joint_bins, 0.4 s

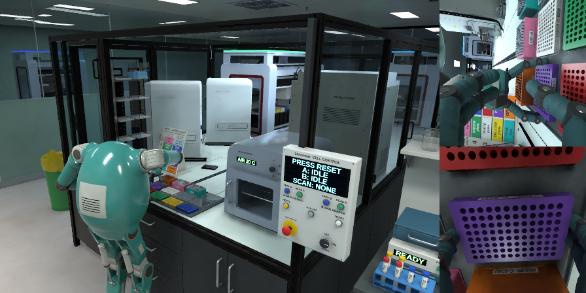R joints 83 14 -78 63 77 -79 -5, 493 51 21, 4 0 -100, 33 95 1, 122, tips 0 -70 146, 12 69 147, -12 69 147. L joints 4 45 -38 137 -7 -28 43, 367 68 123, 75 -63 -19, -19 7 -98, 31, tips 0 24 146, 12 -23 146, -12 -23 146. Torso joints 486. Base. Camera -1442 -1201 938, 90 35 -26, 37 -93 1

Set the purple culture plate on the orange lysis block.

140 137 135 142 137 115 134 212 128 136 129 128 121 129 128 121 129 128 128 128 128 128 128 128 62 128 128 128 128 128 128 128 128 128 128 128 128 128
